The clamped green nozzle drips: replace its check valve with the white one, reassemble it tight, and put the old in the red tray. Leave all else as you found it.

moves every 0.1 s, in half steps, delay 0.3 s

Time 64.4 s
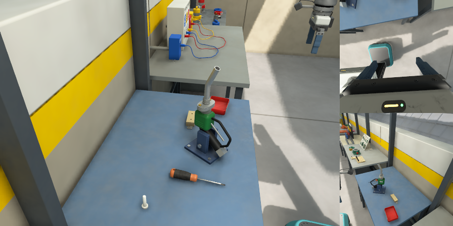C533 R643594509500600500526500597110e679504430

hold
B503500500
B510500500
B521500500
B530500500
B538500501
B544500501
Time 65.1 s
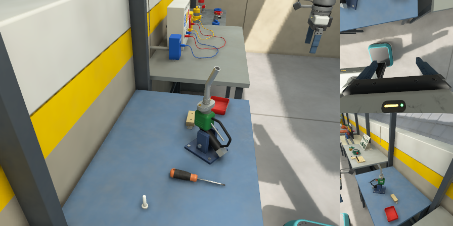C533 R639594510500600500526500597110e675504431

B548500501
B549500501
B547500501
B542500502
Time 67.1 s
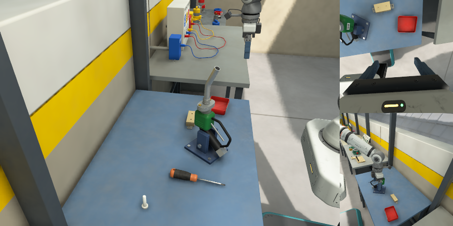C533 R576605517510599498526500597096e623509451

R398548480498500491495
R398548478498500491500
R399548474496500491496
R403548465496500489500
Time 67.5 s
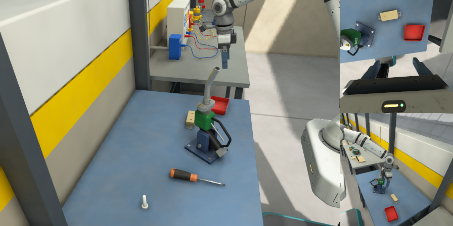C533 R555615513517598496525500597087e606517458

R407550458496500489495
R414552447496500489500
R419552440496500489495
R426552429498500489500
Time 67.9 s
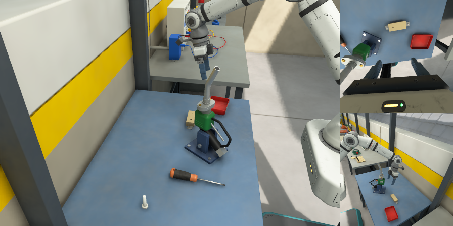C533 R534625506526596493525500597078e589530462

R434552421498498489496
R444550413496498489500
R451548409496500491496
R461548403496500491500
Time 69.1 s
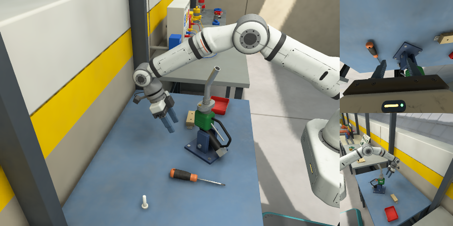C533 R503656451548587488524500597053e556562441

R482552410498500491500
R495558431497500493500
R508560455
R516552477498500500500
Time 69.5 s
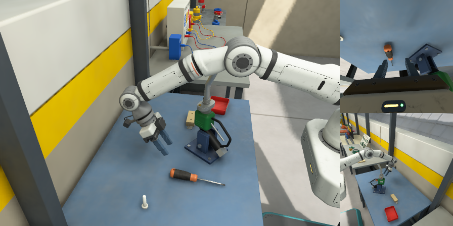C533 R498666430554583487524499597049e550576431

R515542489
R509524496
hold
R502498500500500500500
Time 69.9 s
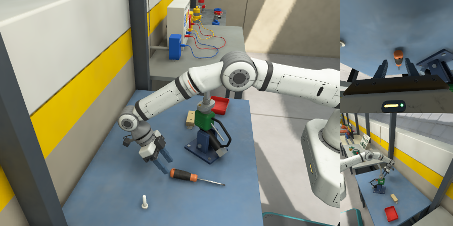C533 R500677424556582486524500597049e548582427

hold
hold
hold
hold
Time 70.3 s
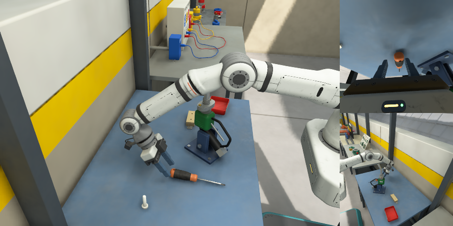C533 R501678424556582486524500597049e548582427

R514508503500502500500
R525516506500502500497
R532524505500502500500
R529526501500502500500
R523526499500502500497
R517520498
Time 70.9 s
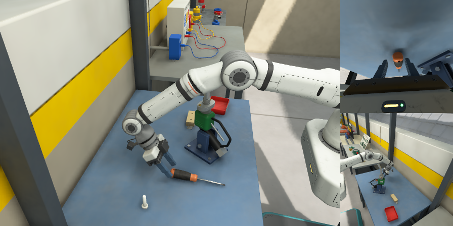C533 R505680424556582486525500597049e549579428

R509512498
hold
R500500500
R500498500500500500460
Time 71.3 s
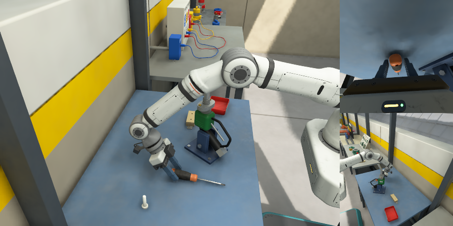C533 R509685424555582485526500597044e549579428

R502498500500500500460
R500500500500500500465
hold
R500500500
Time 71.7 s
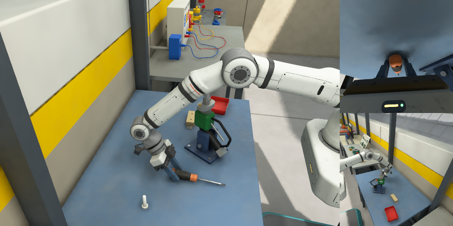C533 R509685424555582485526500597034e549579428

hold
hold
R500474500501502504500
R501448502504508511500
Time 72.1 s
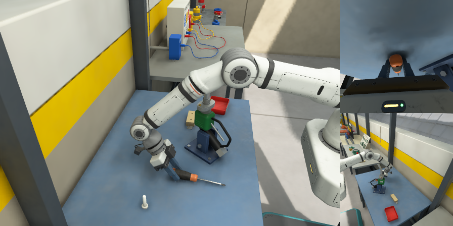C533 R509685424556582485526500597033e549579428

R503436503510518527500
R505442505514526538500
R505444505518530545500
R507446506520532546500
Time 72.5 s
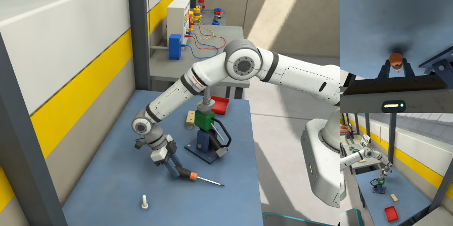C533 R509677424547587485532500595034e553566428

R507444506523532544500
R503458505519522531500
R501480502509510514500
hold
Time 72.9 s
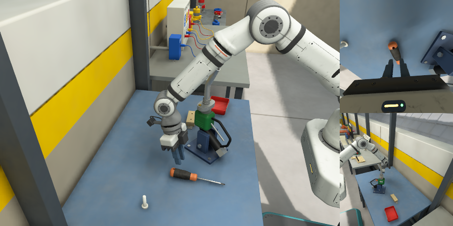C533 R511666426514599492552500585009e567541427

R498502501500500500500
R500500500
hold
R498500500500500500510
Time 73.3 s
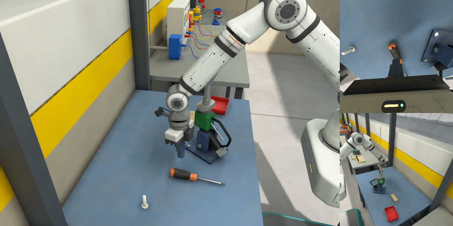C533 R511664426507600495556500583000e570537426

R491500502494494492500
R483504502488486481525
R472508504484478470500
R466510504480474462523
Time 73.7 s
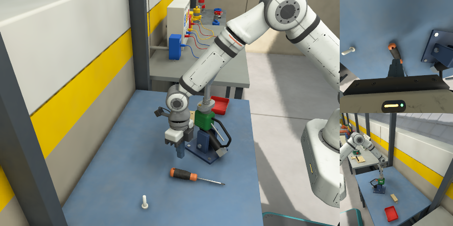C533 R510664426509599494555500584008e569538426

R466510506479472458500
R468514507481472457514
R483530502488476464500
R500548500492482473500
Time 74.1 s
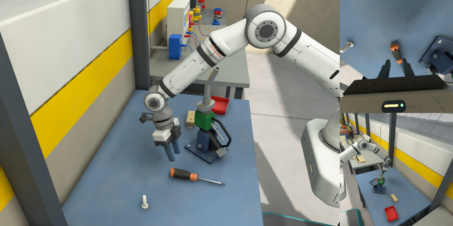C533 R503665427535593485539500592040e558555429

R513552497495490485500
R515544495
R511524496
R504508499500500500500
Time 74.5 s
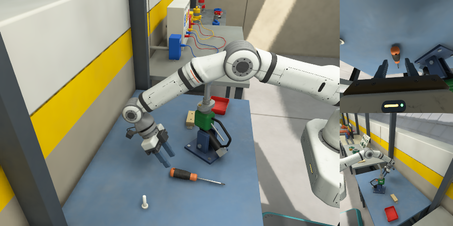C533 R502674427555582485527500596048e549577430

R500502500
hold
hold
hold
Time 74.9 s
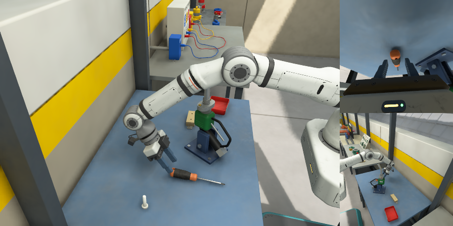C533 R503677427555582485526500596048e549579430

hold
R507510497
R515522495500498500497
R522532493
R523532491
R518528492
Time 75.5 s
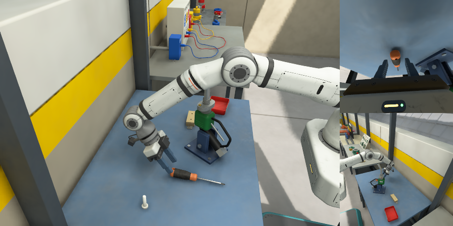C533 R504678426555582485526500596048e549579429

R514520495
hold
R502502500
R500500500
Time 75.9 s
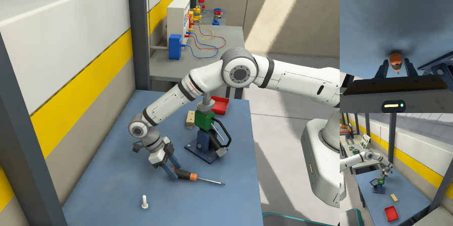C533 R508685425556582485526500597045e549579429

R500500500500500500460
R500500500500498500460
R500498500500498500460
R500498500500500500461
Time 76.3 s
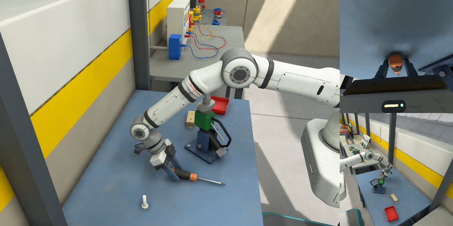C533 R509686425556582485526500597045e549579429

hold
hold
hold
hold
R502474500501504504500
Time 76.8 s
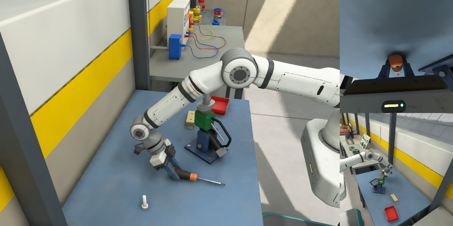C533 R509685425556582485525500597033e549579429

R502448500504508511500
R503436503508516527500
R505442505514526538500
R507444506518530545500
R507444506521532544500
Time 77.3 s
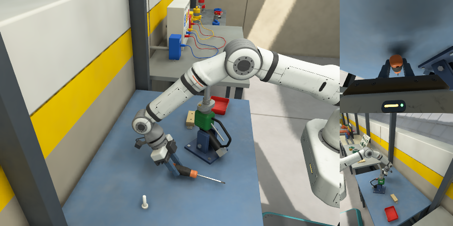C533 R509678425547587485531500595033e553566429

R505444505523532542500
R504444507525532541500
R506444508529530542500
R506444508532530538500
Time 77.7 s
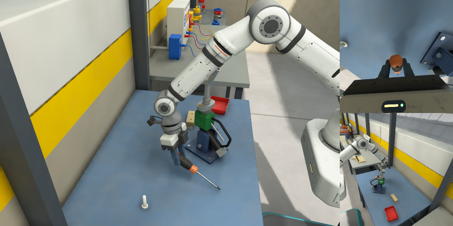C533 R510666426514599492552500585033e566541427

R506448508531530534500
R504450507530530532500
R506450508532528530500
R506448508534528529500
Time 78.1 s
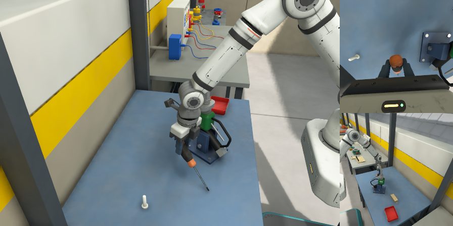C533 R512655428487598514569499572033e580526421

R508450510538530529500
R507450512541532528500
R513460513543534526500
R521474517544534525500
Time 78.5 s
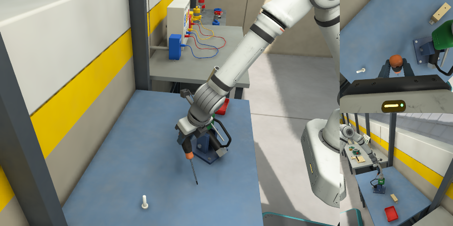C533 R513645430473587541582499557033e587521414

R528494521544530523500
R532508522541526518500
R528520519530522511500
R518528510517514506500
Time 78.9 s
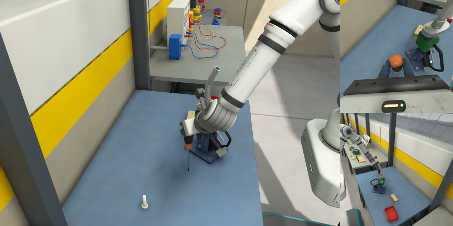C533 R517639433472564571593500537033e584524405

R509526506508506502500
hold
hold
hold
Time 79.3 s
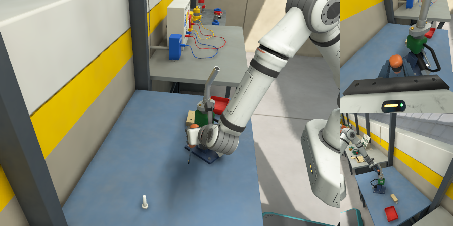C533 R521644436477551583596500527033e577532400

hold
R500500498500500500504
R500504498
R500508500
R500508500
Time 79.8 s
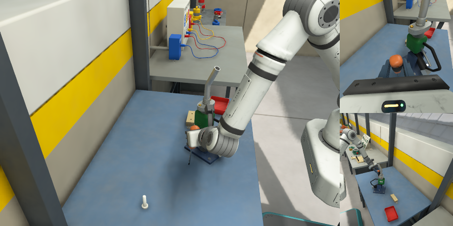C533 R522645436477551583596500527033e577532400

R500508500
R500508502492500498500
R499506504483500494500
R501508504471500491500
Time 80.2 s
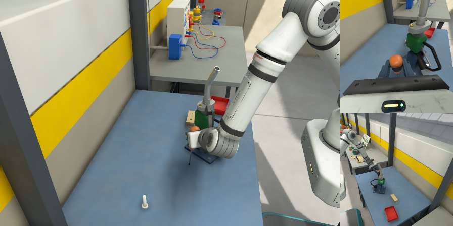C533 R522645436477550583596500527033e576533400

R501510502465500490500
R502512500462500487500
R502512500460500487500
R502514500460500487504
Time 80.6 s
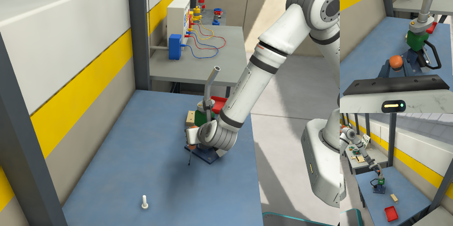C533 R521646436479564574596501527034e580528404

R502514500462500487500
R502514499462500487500
R502514499460500487500
R504514501460500487500
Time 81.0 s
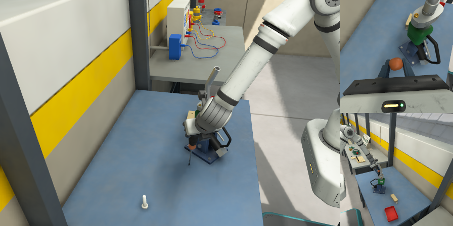C533 R521647435484582555596501527034e585523412

R504514501460500487500
R505514497460500487500
R503514497464500487500
R502512499476498490500
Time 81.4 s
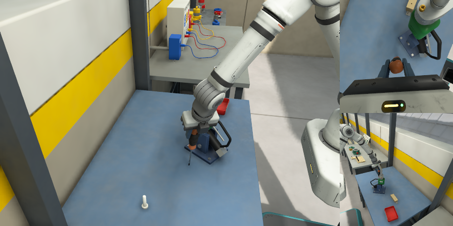C533 R522647435491595531596501526034e587521419

hold
hold
hold
R504498501499502498490
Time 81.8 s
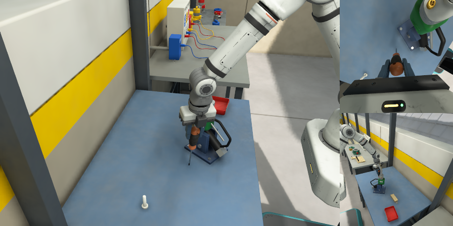C533 R522648434495599514596501527034e587521424

R504484499497502495500
R500470498491500496500
R501464496484500496500
R503472497482500496500
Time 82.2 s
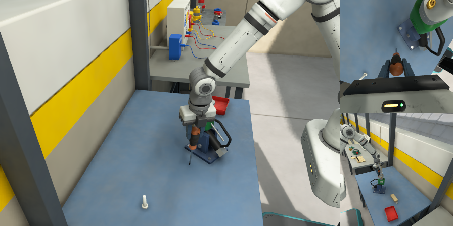C533 R522647434497599513596499526033e587520424

R501482496483500494500
hold
R500496498496500499500
hold
